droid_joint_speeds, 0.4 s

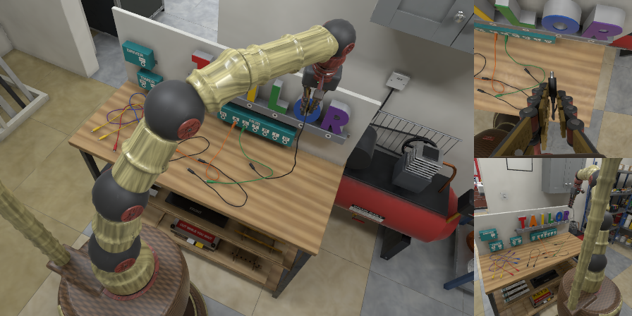R joints 31 16 12 67 7 78 -44, 612 -307 444, 17 3 -98, 21 -98 1, 11. Torso joints 219. Base. Camera -144 -344 1164, 55 17 -82, 41 -91 9

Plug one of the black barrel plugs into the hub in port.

[0.10, 0.18, -0.29, -0.47, 0.02, 0.56, 0.09, 1.00, 0.000, 0.000, 0.000, 0.000]
